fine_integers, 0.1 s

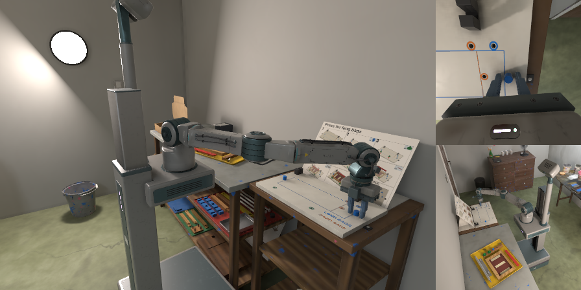R 466 -598 31, 8 -1 -100, 1 -100 1, 30. Base. Camera -377 -947 522, 54 79 -29, 82 -57 -1
46597,-59841,3110,31333,111,1252,3042,0,0,0

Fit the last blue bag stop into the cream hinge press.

46601,-59859,4889,31338,138,1242,3043,2,0,-1
